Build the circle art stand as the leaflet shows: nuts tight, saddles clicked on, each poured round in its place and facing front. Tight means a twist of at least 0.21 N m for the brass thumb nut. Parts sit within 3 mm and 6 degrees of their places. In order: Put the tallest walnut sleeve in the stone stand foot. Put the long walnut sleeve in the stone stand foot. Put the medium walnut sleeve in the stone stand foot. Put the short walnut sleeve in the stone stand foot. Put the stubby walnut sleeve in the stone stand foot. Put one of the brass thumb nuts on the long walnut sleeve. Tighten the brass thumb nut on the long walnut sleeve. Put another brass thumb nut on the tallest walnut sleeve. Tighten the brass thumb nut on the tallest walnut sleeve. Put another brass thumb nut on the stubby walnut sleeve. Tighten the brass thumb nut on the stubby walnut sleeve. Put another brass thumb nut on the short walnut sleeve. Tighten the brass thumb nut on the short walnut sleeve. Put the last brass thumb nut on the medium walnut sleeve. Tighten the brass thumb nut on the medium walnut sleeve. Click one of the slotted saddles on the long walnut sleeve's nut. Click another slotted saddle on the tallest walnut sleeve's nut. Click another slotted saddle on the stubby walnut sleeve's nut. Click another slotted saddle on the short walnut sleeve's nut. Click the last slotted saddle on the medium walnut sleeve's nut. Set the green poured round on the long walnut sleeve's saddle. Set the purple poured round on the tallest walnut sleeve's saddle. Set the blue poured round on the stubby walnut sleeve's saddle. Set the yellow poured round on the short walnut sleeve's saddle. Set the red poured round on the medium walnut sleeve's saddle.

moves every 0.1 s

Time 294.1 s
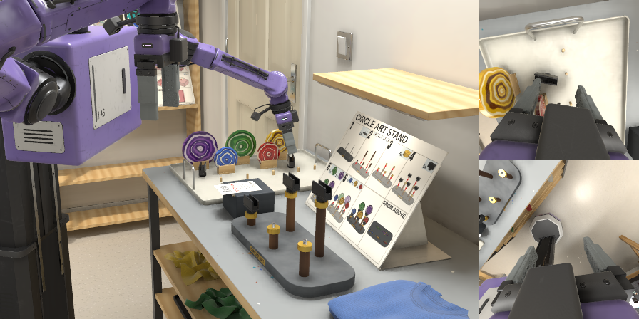C518 R467564510500600500477500403094e404533459 L544651743526597500503499400070e457563715

L505505529
hold
hold
hold
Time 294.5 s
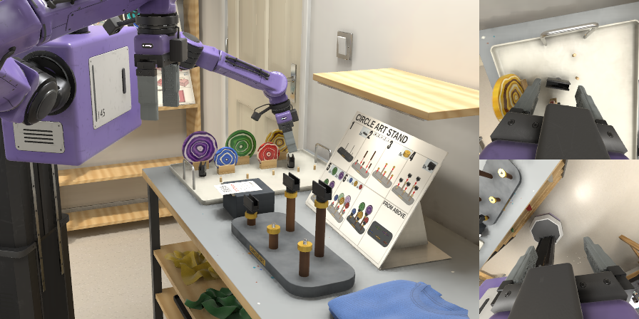C518 R467565510500600500477500403094e404533459 L545651748528596500502500400070e461566713

hold
hold
L501512500
L501523500
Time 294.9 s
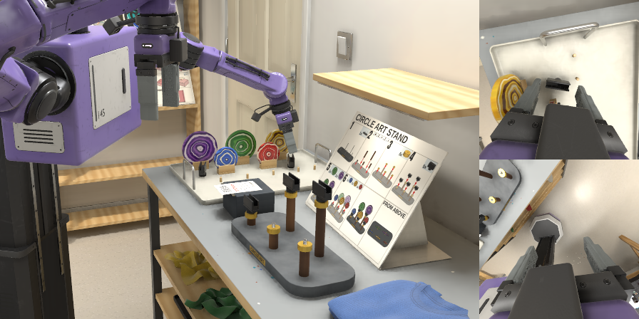C518 R467564510500600500477500403094e404533459 L545653748528596501502500400070e461566713

L501532500
L501530500
L500521500
hold
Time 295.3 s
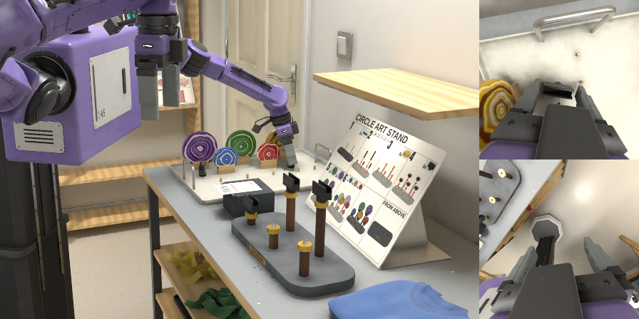C518 R467565510500600500477500403094e404533459 L545662748527596500502500400070e466571710

hold
L499500500500500500460
L500500500500500500460
L500500500500500500460
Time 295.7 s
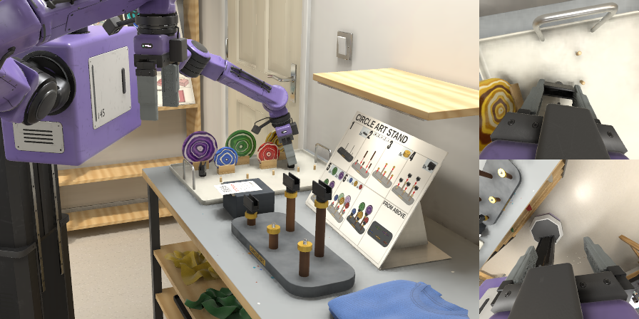C518 R467565510500600500477500403094e404533459 L545663748528596500502500400055e466571710

L500500500500500500490
L500500500500500500490
L500500500500500500490
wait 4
L500487499
L499472497
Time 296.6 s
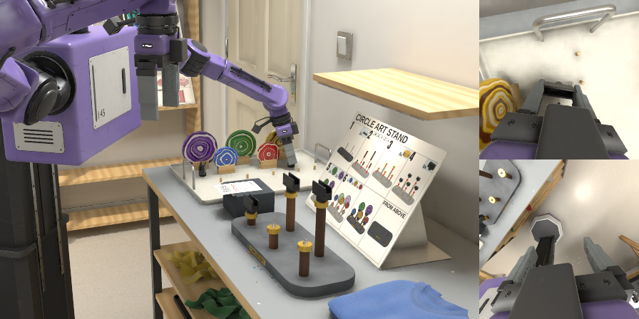C518 R467565510500600500477500403094e404533459 L545661748527596501502500400055e466571710

L496452490
L491441478500499500500
L486441462500498500500
L481448447500497500500
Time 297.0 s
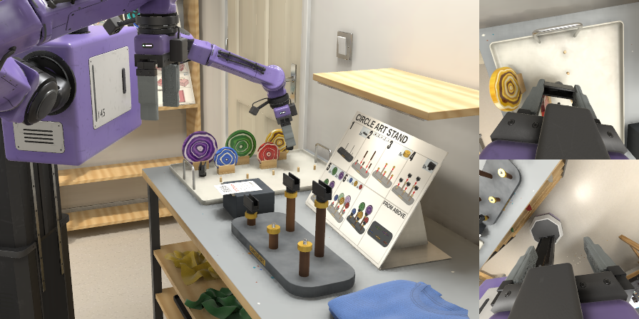C518 R467564510500600500477500403094e404533459 L542643740528596502504501400055e454561716

L477463435499496500500e456479510
L475475428499495501500e463482506
L473487424499495501500e473483503
L472493423499495501500
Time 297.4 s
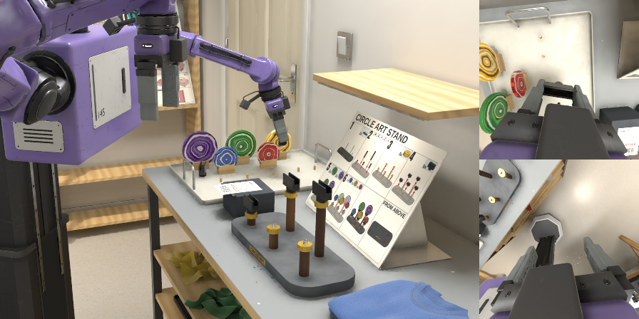C518 R467565510500600500477500403094e404533459 L534635717528596503509501400055e440555719

L472496422499496501500
L473497421499496501500
L474498421499495501500
L476499420500495500500
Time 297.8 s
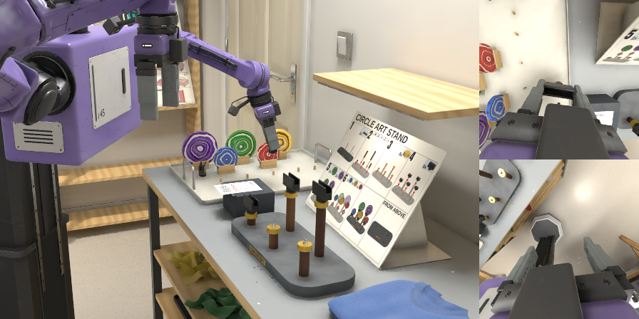C518 R467564510500600500477500403094e404533459 L526633695528596504514500401055e437552719

L478499420500495500500
L481498420500495500500
L484497420499495501500
L486497419499495500500
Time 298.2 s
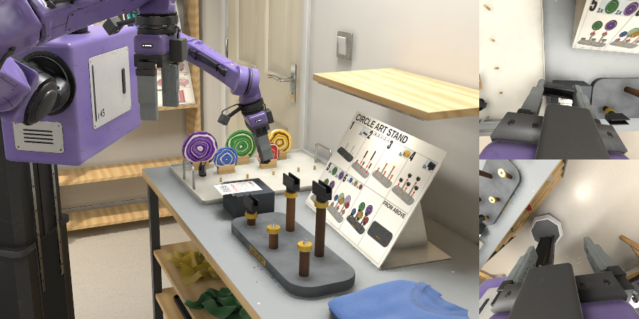C518 R467564510500600500477500403094e404533459 L519633665527596506520500402055e445556718

L489497419499495500500
L491497419500495500500
L495497419500495500500e569533465
L497497418500495500500e570533456
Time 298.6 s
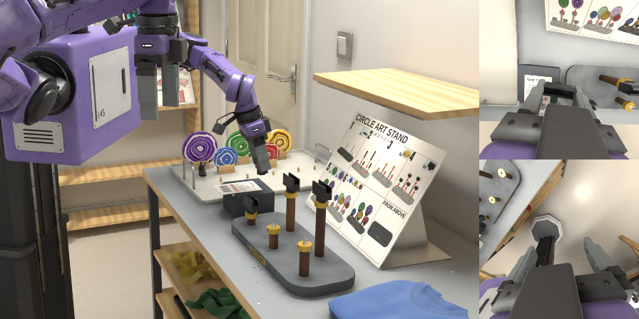C518 R467564510500600500477500403094e404533459 L516632638527596508526501403055e465565711

L500497418499495500500e567531447
L502497418499495500500e564525437
L504497418499495500500e558519430
L507497418500496499500e551514426
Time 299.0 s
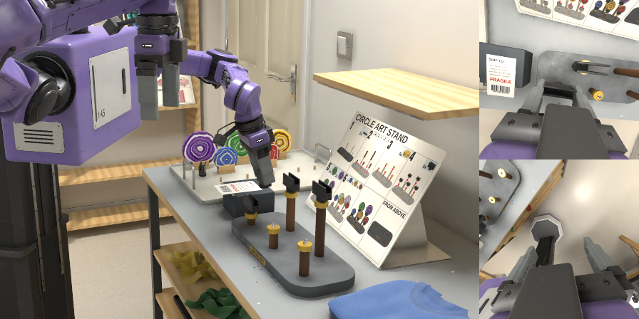C518 R467564510500600500477500403094e404533459 L517631611526596509532500405055e487574692

L509497420500496499500e543507423
L511497424499496499500e533504426
L510497436499496500500e523501437
L508498452e514500451
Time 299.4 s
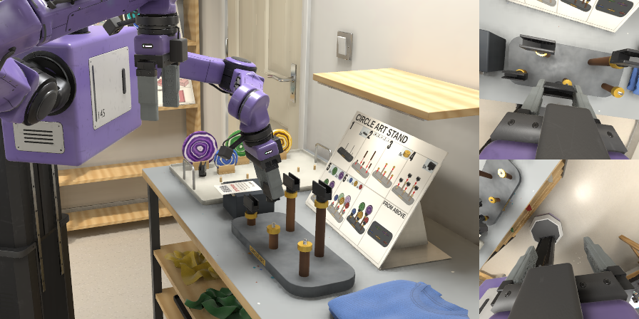C518 R467565509500600500477500403094e404533459 L520630587526596511536501407055e499576667

L505498472e507499471
Le502501488
hold
hold
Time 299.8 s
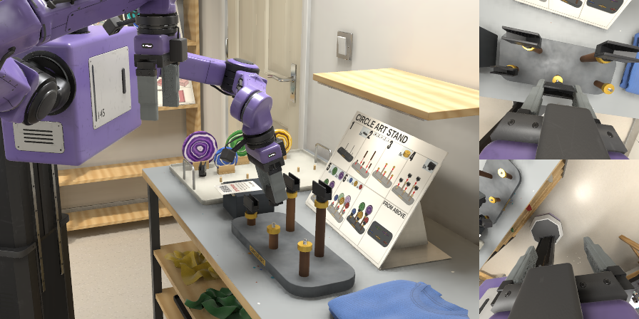C518 R467564510500600500477500403094e404533459 L521630582526596510537500407055e501576660

hold
hold
L500513500500499500500
L500525500
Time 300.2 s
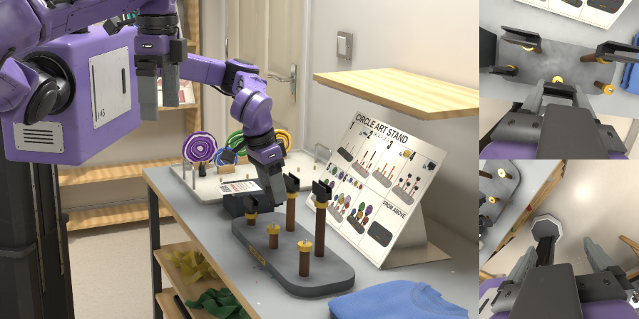C518 R467565509500600500477500403094e404533459 L521632582525596510537500407055e501577660

L500532500e495518498
L500529500
L500522500
L500516500
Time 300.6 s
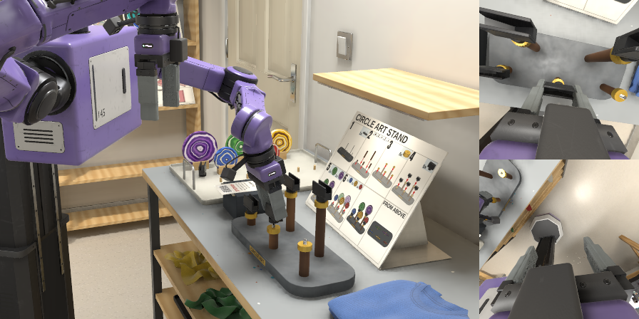C518 R467565510500600500477500403094e404533459 L521641582525596510537500407055e500582659

L500509500
hold
hold
hold
hold
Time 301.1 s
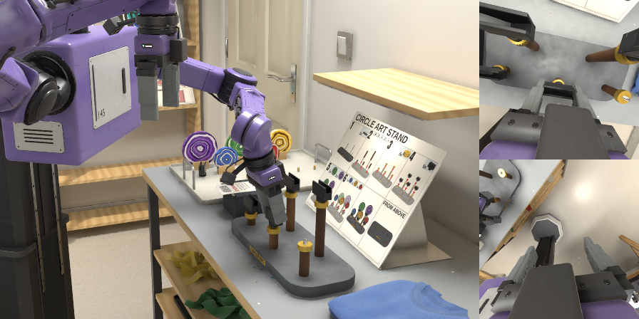C518 R467565510500600500477500403094e404533459 L521643582525596510538500407055e499583659

L500505500
L500509500
L500512500
L500514500
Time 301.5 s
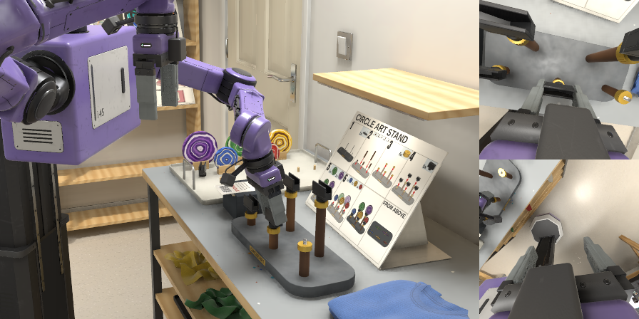C518 R467564510500600500477500403094e404533459 L521643582526596510538500407055e499583659

Le497509500
hold
hold
hold
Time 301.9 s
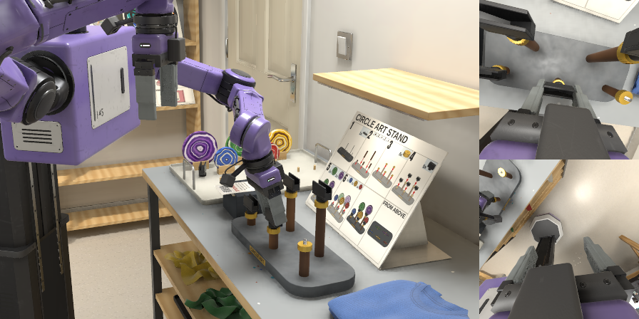C518 R466564510500600500477500403094e404533459 L521644582526596511538500407055e499584659

hold
L501505500
L501499500
L501497500
hold
